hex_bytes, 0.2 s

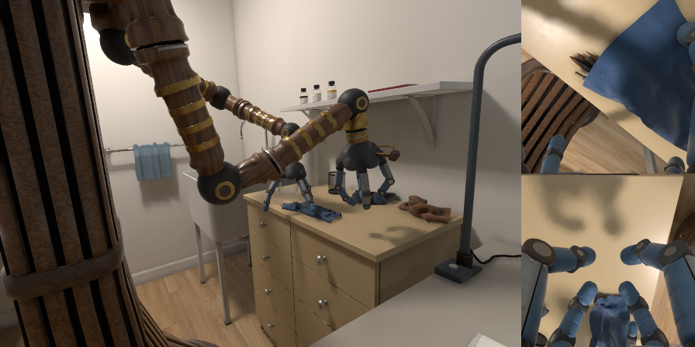R 296 239 758, 15 99 9, -96 12 27, 48, tips 0 -34 178, 34 0 179, 0 34 178, -34 0 179. L 93 320 1016, -8 100 -4, 86 9 50, 195, tips 0 110 179, 146 0 158, 0 -109 179, -144 0 159. Base. Camera 494, -1 18 98, 100 7 0

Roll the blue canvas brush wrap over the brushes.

800800800800800800C078008008008008008008008008008008008008068297FC800800800000800800800800800800800800800800800800800800800
